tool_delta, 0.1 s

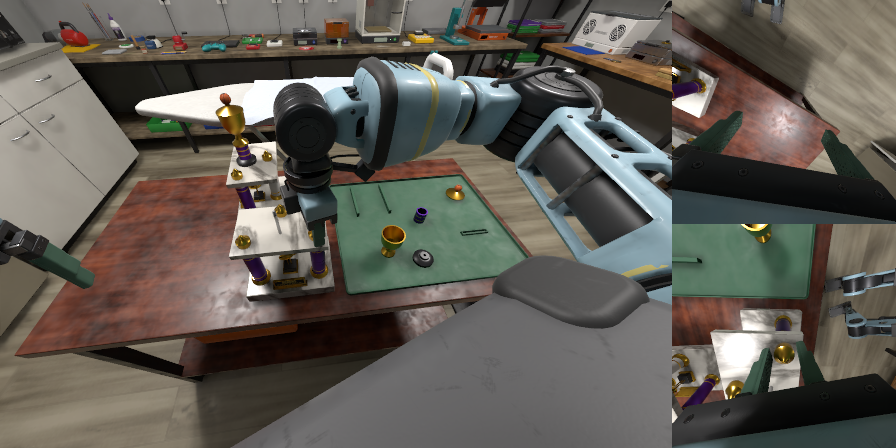R -40 333 268, 0 100 -1, 37 -1 -93, 34. L -386 268 112, 0 100 0, -90 0 -44, 110. Base. Head -26 49. Camera 512, 0 76 65, 100 0 0

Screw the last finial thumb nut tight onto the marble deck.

R500500499501501445500 L500500498500500500500 B500500500
